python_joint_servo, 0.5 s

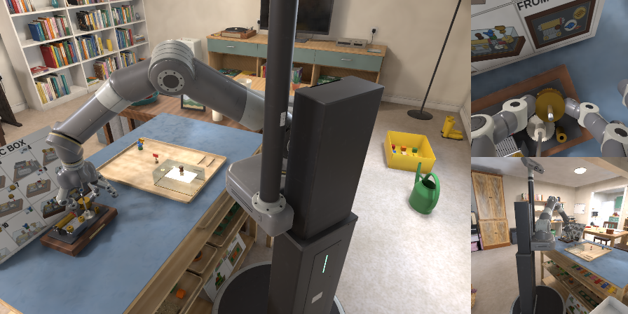R joints -77 49 -23 83 -3 49 122, 420 577 875, 23 4 -97, 21 -98 0, 31, tips 0 -28 176, 30 94 177, 0 26 178, -30 95 176. Torso joints 746. Base. Camera -539 561 1566, 72 -45 -54, -53 -85 0
arm.servo_j([-1.345, 0.863, -0.394, 1.441, -0.058, 0.859, 2.124])
arm.gripper.move(0.031)
arm.move_thumb(0.000, -0.028, 0.176)
arm.move_index(0.030, 0.094, 0.177)
arm.move_middle(0.000, 0.026, 0.178)
arm.move_ring(-0.030, 0.095, 0.176)
torso.move(0.746)
base.move(0.000, 0.000, 0.000)

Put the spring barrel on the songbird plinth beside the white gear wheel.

arm.servo_j([-1.342, 0.882, -0.389, 1.443, -0.046, 0.832, 2.132])
arm.gripper.move(0.032)
arm.move_thumb(0.000, -0.029, 0.176)
arm.move_middle(0.000, 0.028, 0.178)
arm.move_ring(-0.030, 0.096, 0.176)
